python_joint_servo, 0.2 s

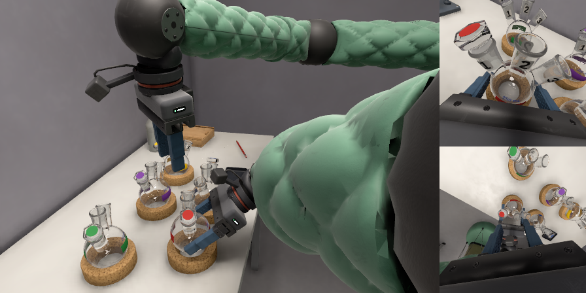R joints 92 7 -84 74 85 -102 18, 857 150 265, 4 -14 -99, 75 -65 12, 43. L joints 96 27 -122 107 32 -83 -60, 852 108 65, 76 32 -57, 38 -92 -1, 84. Torso joints 651. Camera 664 521 463, 25 -88 -41, -96 -26 -3
right.servo_j([1.612, 0.116, -1.473, 1.297, 1.478, -1.786, 0.309])
right.gripper.move(0.043)
left.servo_j([1.684, 0.472, -2.125, 1.870, 0.566, -1.446, -1.040])
left.gripper.move(0.084)
torso.move(0.651)

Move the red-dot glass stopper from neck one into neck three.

left.servo_j([1.722, 0.469, -2.124, 1.871, 0.611, -1.458, -1.110])
left.gripper.move(0.066)
